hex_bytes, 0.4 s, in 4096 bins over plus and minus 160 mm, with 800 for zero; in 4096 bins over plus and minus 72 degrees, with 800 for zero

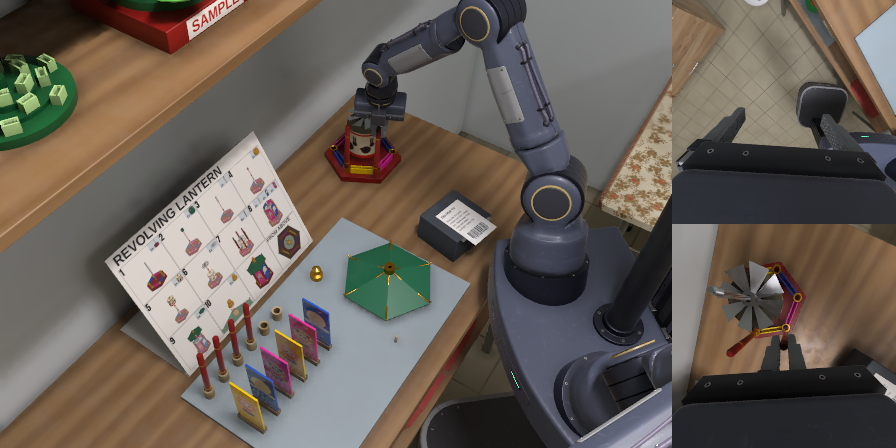R 113 1099 1236, 3 98 20, 99 0 -15, 10. L 199 883 221, 0 100 0, -15 0 99, 110. Base. Camera 1257, 1 76 65, 100 -1 0

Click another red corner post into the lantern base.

7E0804888800800800FEE7FA7F0804800800800000800800800
